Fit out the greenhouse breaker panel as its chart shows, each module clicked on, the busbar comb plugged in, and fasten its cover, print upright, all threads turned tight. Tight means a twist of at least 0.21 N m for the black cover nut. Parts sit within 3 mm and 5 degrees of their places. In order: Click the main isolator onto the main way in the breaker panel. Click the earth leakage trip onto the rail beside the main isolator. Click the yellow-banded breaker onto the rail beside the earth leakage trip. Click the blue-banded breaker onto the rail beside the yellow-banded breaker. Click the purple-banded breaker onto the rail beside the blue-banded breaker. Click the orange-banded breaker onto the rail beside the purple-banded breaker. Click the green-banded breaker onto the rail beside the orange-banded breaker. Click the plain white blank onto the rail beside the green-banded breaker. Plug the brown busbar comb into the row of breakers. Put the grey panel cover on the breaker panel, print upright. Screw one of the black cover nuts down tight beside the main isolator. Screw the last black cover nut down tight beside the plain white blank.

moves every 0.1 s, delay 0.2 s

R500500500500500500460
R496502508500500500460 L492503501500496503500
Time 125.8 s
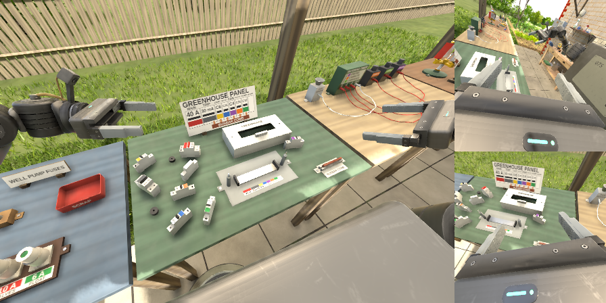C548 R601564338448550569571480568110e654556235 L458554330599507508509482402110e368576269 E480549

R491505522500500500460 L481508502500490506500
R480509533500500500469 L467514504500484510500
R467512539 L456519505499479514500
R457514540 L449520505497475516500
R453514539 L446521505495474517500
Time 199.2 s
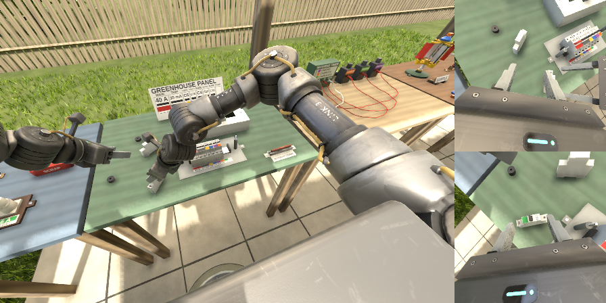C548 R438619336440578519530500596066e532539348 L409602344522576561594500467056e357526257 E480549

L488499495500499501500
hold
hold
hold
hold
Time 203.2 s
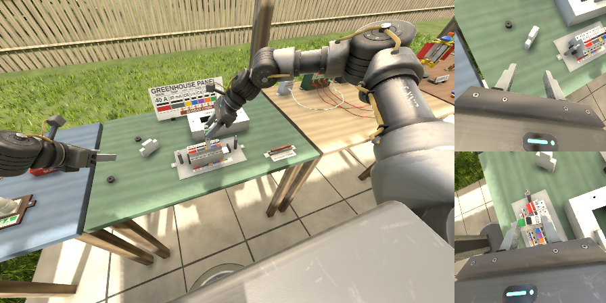C548 R490601372438577487479500598044e585528348 L403601341520576561595500469056e355525252 E480549

R527523519500492500500
R516528512500495499500
R505533504501497499500
R497534499
R495531498
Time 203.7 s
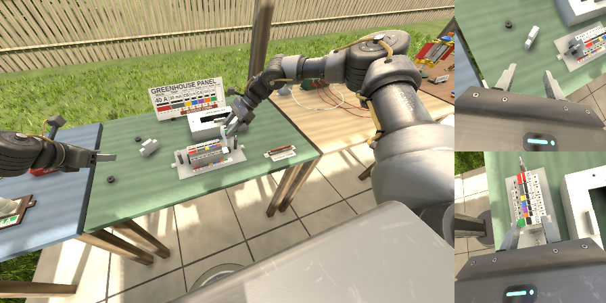C548 R503614381441578479466500594044e585534350 L403601341519577561595500469056e355525251 E480549

R496524498
R498513499
hold
hold
hold
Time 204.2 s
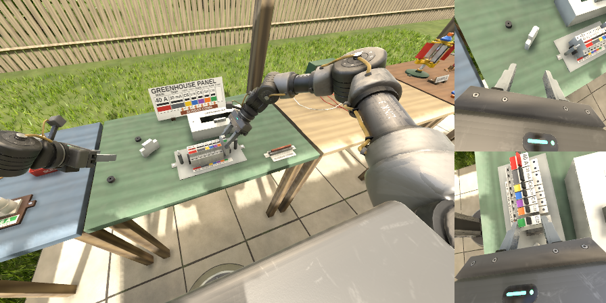C548 R501624380441578479466499594044e583541351 L403601341519577561595500469056e355525251 E480549

hold
hold
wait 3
R497501499
R495504498499500500500
R495506498
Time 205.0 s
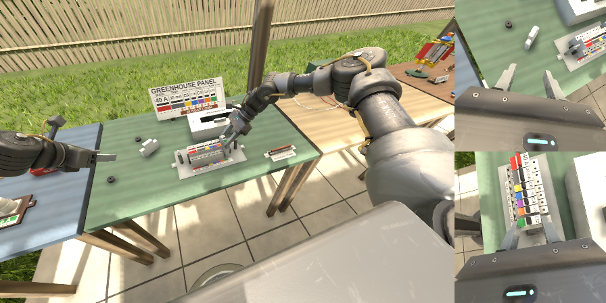C548 R501624380441578479466499594044e583541351 L403601341520577561595500469056e355525252 E480549

R496506499
R498506499500501500500
R500506499
R501507500
R501509500
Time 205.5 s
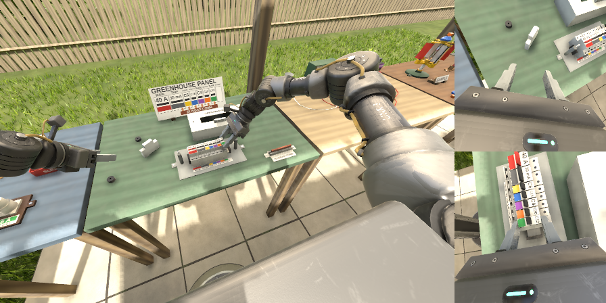C548 R499628380441578479467500594044e581543351 L403601341520577561595500469056e355525252 E480549

R501513500
R502517501
hold
R502517501
hold
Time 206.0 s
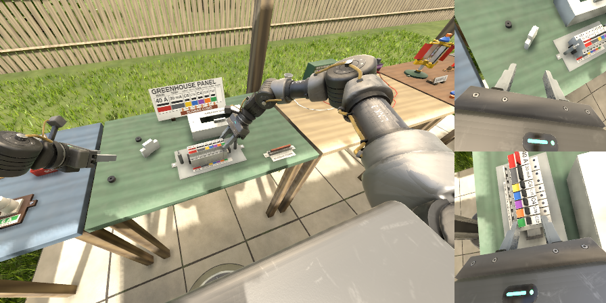C548 R499629381439577479467499594044e581545353 L403601342519576562595500469056e355526253 E480549

hold
R501508500500500499500
R501502500
R500500500500500500500
R501500500500500500512
hold
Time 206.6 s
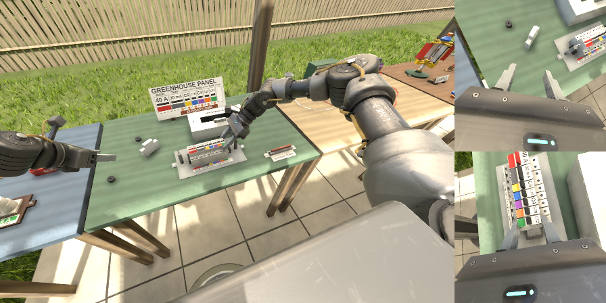C548 R499628379439577479467500594044e582544351 L403601341520577561595500469056e355525251 E480549

hold
hold
hold
hold
R503489501
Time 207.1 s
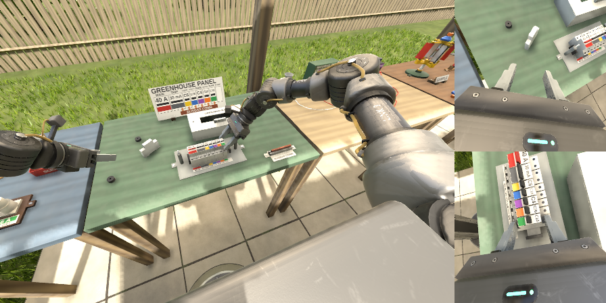C548 R499628380439577479467499594056e582544351 L403601341520577561595500469056e355525252 E480549

R506478502
R506469502
R504468501
R501469500
R498475499
R498485499
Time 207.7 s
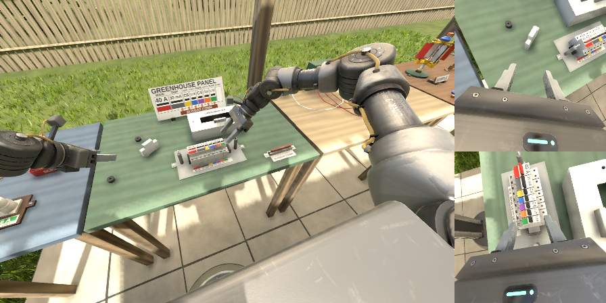C548 R501615381439577479467499594056e586535350 L403601341520576561595500469056e355525252 E480549

hold
hold
hold
hold
R500500500 B501500500
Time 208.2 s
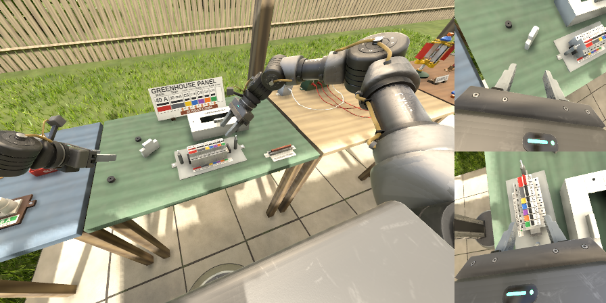C548 R501610380439577479467499594056e586533349 L403601341520577561595500469056e355525252 E480549

B510500500
B524500500
B535500500
B536500501
B528500501
B513500499
